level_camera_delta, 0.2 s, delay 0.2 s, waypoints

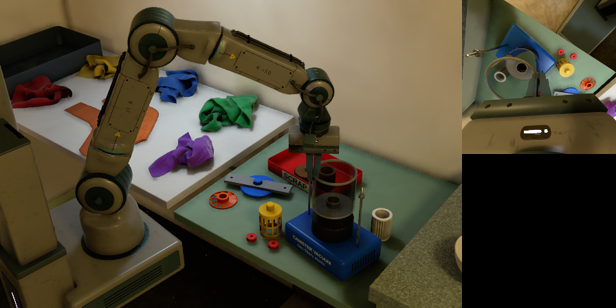R 150 785 1129, 0 100 0, -99 0 14, 4. Base. Camera 1792, -3 54 84, 100 5 0

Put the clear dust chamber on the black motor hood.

R500508500500500500501 B500500501
